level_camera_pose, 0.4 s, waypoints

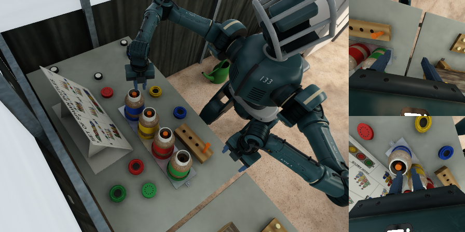R -54 782 614, 0 100 1, 98 0 21, 23. L 315 781 302, 0 100 0, 60 0 -80, 79. Base. Camera 996, 10 85 52, 99 -12 0
R486695404500600501598500521023 L579695326500600500560500420079 B500500500

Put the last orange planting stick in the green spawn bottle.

R518688407 L562706351500600500560500420034
